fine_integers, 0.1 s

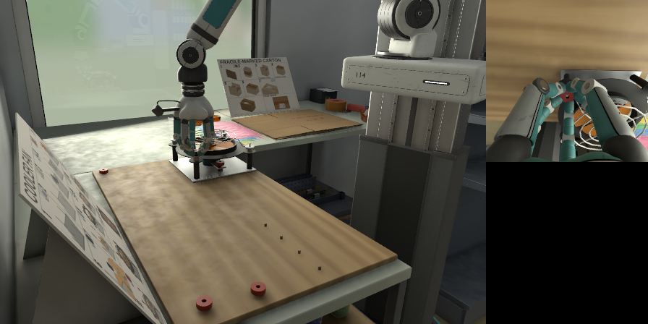R 462 -357 924, 0 0 -100, -93 -37 0, 18, tips 0 -16 146, 13 -8 146, 14 10 146, -7 17 146, -17 -2 146. Base. Camera 1072 445 1243, -66 -67 -33, -71 70 1
46218,-35721,92380,-26024,17597,66,1801,0,-1573,14564,1293,-808,14579,1389,997,14608,-738,1663,14627,-1710,-167,14592,0,0,0

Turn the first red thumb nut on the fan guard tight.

46157,-35701,92459,-25065,18932,89,286,0,-41,13683,-507,692,13179,-1011,-203,13108,-38,-837,13126,717,-291,13182,-6,3,0
